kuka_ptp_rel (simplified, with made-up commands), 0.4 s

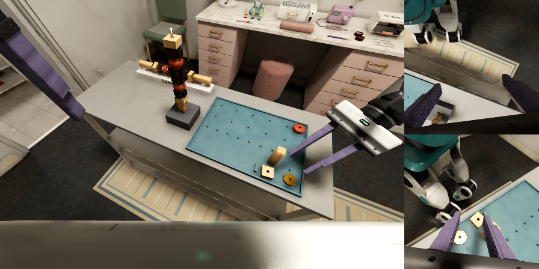R joints 81 83 -90 109 -51 80 -93, 318 -272 877, -25 62 -74, 93 38 1, 47. L joints 145 63 -106 122 128 -106 66, 300 270 1084, 0 0 -100, -11 99 0, 128. Torso joints 300. Camera 142 0 1258, 57 0 -82, 0 -100 0

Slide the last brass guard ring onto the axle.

R: PTP_REL {A1 -7.67, A2 -1.23, A3 -3.60, A4 -4.35, A5 -2.20, A6 -5.09, A7 -10.56}
